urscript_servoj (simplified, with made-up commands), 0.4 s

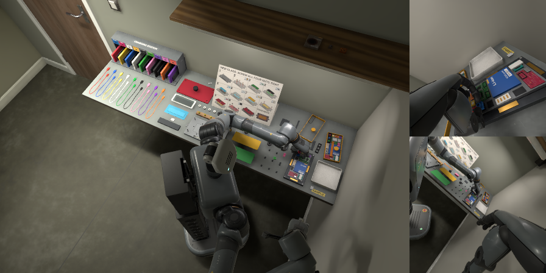R joints 95 141 -62 125 -44 91 144, 276 -318 1179, -4 -24 -97, 65 73 -21, 96, tips 17 -13 122, 29 106 123, 6 107 125, -18 107 121. L joints 22 44 -31 120 38 -73 22, 551 134 833, 0 1 -100, -87 49 0, 3, tips 17 -32 108, 25 -57 109, 6 -44 66, -13 -42 58. Torso joints 578. Base. Camera 14 -427 2304, 2 48 -88, 98 -20 -8
right: servoj([1.6646, 2.4689, -1.0754, 2.1740, -0.7727, 1.5963, 2.5092])
right: rq_move(0)
right: set_thumb([0.017, -0.013, 0.122])
right: set_index([0.029, 0.106, 0.123])
right: set_middle([0.006, 0.107, 0.125])
right: set_ring([-0.018, 0.107, 0.121])
left: servoj([0.3822, 0.7624, -0.5490, 2.0966, 0.6560, -1.2782, 0.3908])
left: rq_move(248)
left: set_thumb([0.017, -0.032, 0.108])
left: set_index([0.025, -0.057, 0.109])
left: set_middle([0.006, -0.044, 0.066])
left: set_ring([-0.013, -0.042, 0.058])
set_torso([0.578])
set_base([0.000, 0.000, 0.0000])

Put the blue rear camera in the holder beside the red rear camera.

right: set_index([0.029, 0.106, 0.124])
left: servoj([0.3729, 0.7621, -0.5467, 2.0930, 0.6571, -1.2608, 0.3815])
left: rq_move(255)
left: set_thumb([0.018, -0.037, 0.106])
left: set_index([0.025, -0.054, 0.107])
set_base([0.000, 0.000, 0.0003])
